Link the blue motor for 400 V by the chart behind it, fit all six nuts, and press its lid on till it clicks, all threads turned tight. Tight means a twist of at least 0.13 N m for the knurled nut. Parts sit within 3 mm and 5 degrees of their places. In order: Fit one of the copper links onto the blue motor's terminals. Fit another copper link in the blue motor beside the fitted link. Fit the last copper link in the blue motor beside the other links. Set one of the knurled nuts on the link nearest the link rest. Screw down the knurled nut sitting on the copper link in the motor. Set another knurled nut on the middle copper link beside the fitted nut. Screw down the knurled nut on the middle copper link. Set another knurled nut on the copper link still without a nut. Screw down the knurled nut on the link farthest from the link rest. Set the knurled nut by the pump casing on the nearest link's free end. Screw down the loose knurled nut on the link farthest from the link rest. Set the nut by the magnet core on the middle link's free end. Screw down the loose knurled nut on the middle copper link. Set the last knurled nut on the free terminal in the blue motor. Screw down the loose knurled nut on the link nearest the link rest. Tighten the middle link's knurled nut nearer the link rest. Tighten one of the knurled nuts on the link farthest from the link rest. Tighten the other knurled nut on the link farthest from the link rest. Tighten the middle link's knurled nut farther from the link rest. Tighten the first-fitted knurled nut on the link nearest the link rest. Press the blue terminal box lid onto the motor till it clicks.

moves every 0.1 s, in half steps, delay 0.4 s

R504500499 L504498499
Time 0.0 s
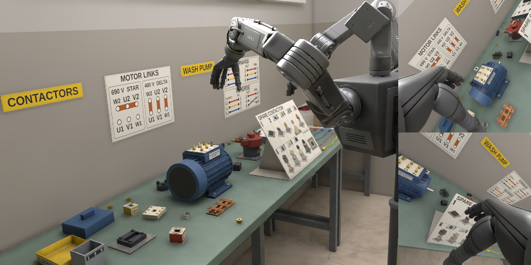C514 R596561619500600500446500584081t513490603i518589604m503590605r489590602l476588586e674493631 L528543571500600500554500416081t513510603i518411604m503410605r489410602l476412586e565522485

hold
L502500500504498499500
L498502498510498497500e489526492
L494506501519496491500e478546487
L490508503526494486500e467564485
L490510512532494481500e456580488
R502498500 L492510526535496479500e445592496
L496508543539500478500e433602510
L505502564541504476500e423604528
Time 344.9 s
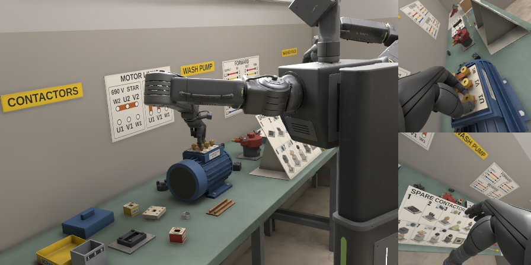C514 R618544653500600500451500587081t513490603i518589604m503590605r489590602l476588586e702520622 L502602615497600498454497412005t514472604i513447605m505463555r492467549l482467544e476538526

L502496500501630496500t498491497r499499499l500499499e522486610
L502496500499588496500
hold
hold
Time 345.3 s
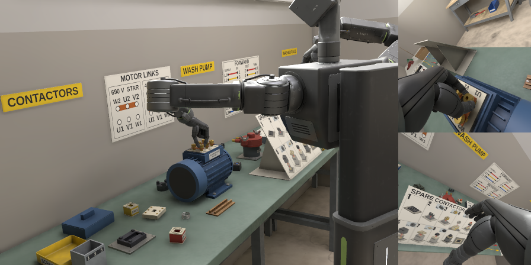C514 R617544653500600500451500587081t513490603i518589604m503590605r489590602l476588586e702519623 L502602615498600500404498472005t514472604i513447605m505462553r492466549l482466544e477542539

Lt498490497r500499499l500499500
hold
Lt498491497i502513496
Lt500496499i501505499
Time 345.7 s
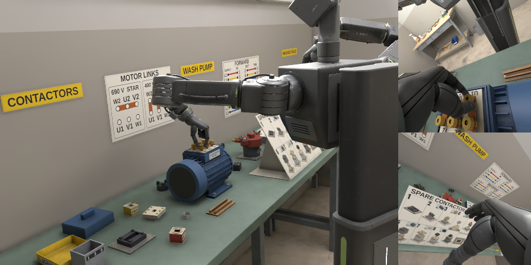C514 R617544653500600500450500587081t513490603i518589604m503590605r489590602l476588586e702520622 L502602615500600500401500510005t514472604i513447605m505462553r491465548l482466543e479541548

L502498500500498500500t501500500i500499500r500501501l500501500
L502498500500464500500t500501500i500499500
L502498500500418500500t500502500i500498500e484496436
L500498498500380500500t500502500i500498500
L499498496502360500500t500502500i500497500e484484395
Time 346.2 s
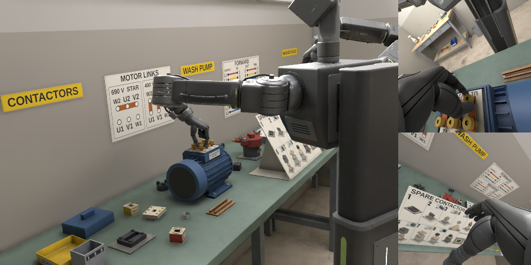C514 R617544653500600500451500587081t513490603i518589604m503590605r489590602l476588586e702520622 L502602615500600500401500510007t514473604i513446606m505462553r491465547l482465543e480541549

L499500494502358500500t500502500i500498500m500500501r500500501l501500501
L501498496504362499500t499502500m500501504r500501503l501502502e498466421
L504498497504370497500t499502500m500500505r500501503l501501504
L508496499506378497500m500500505r500501503e502492457
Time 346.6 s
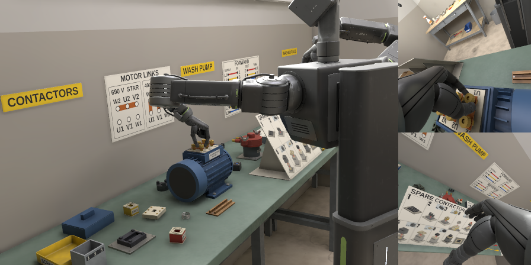C514 R617544654500600500451500587081t513490603i518589604m503590605r489590602l476588586e702520623 L501602615498600499406498466010t514475604i513444606m505462553r492465548l481466543e477540537

L508496499504380497500l500500502e498520474
L504496499504372497500r500500502l500500501
L498494500506362499500m500500502l500500501
L498494502506354501500r500500502l500500501e502502570
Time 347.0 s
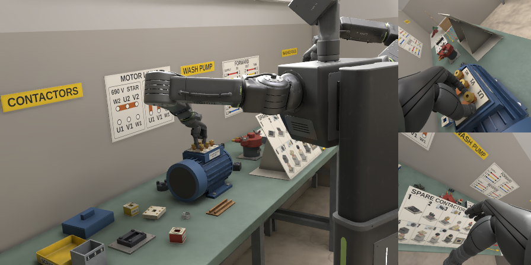C514 R617544653500600500451500587081t513490603i518589604m503590605r489590602l476588586e702519623 L501603615498600498457497410012t513477604i513443606m506462557r492466551l482467546e477535526

L499494504507352503500r500500502l500500501e510478606
L503496504505352503500m500500501l500500501e527440640
L502498502501352504500l500500501e557390665
L500496498499350504500m500500501r500500501l500500501e590362673
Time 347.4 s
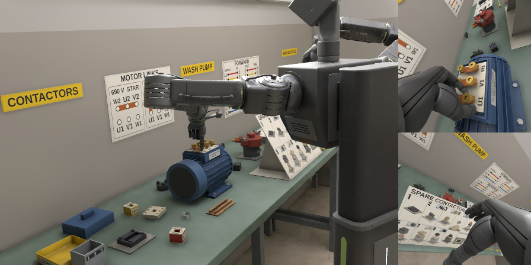C514 R617544653500600500451500587081t513490603i518589604m503590605r489590602l476588586e702519623 L502603614501600498526498404013t513478604i513443606m506462560r492467553l482467547e476538528

L495492497499356506500e606372654
L493492495499394506500m500501501l501500501e587414606
hold
hold
